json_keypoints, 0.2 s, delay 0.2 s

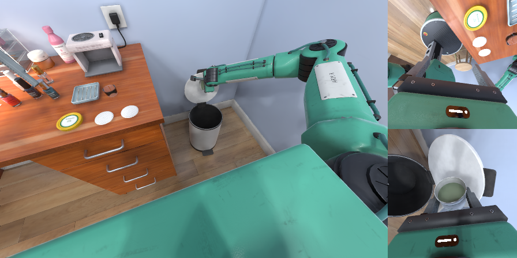R 762 -338 555, 66 -14 -74, 72 -14 68, 62. L 435 259 911, -34 -34 -87, 69 -72 1, 110. Camera 122 -25 1089, 54 -20 -82, -35 -94 0
{"right": {"points": [682.9, -321.0, 642.9, 732.8, -332.1, 526.8, 792.0, -343.7, 582.4]}, "left": {"points": [476.2, 299.7, 1016.0, 479.9, 211.7, 911.8, 390.3, 305.7, 910.3]}}

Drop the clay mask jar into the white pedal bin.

{"right": {"points": [640.8, -317.9, 592.9, 664.9, -323.3, 470.0, 727.1, -336.0, 503.9]}, "left": {"points": [476.0, 299.8, 1016.1, 479.7, 211.7, 911.9, 390.1, 305.8, 910.3]}}
